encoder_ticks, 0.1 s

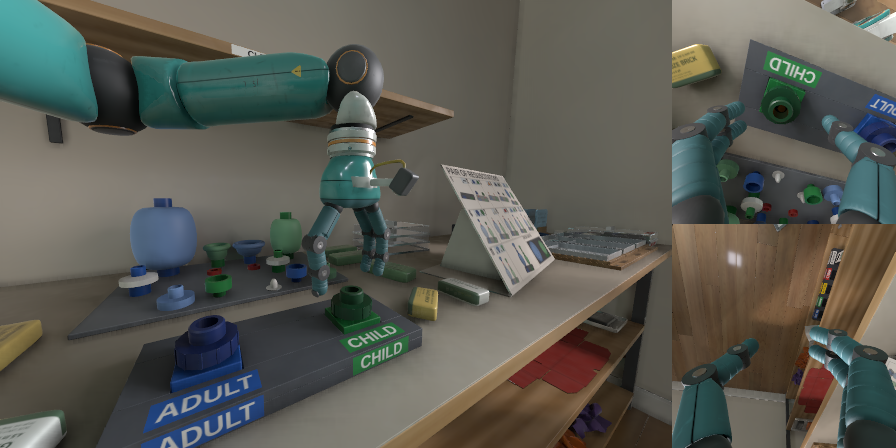R joints 114 101 -80 121 104 -85 -11, 431 -337 127, 0 0 -100, 55 84 0, 56, tips 0 -37 146, 12 36 147, -12 36 147. L joints 111 54 -70 111 -88 92 -128, 465 83 90, 2 2 -100, -87 49 -1, 86, tips 0 52 146, 12 -51 147, -12 -51 147. Torso joints 361. Base. Camera 181 24 186, 96 26 -11, 26 -97 0
3347,3194,1133,3421,3226,1085,1917,56,0,-37,146,12,36,147,-12,36,147,3309,2667,1250,3310,1045,3099,594,86,0,52,146,12,-51,147,-12,-51,147,361,0,0,2048

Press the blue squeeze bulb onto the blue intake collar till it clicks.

3347,3194,1133,3421,3226,1085,1917,56,0,-37,146,12,36,147,-12,36,147,3345,2673,1252,3326,1072,3151,792,126,0,74,146,12,-70,147,-12,-71,147,361,0,0,2048
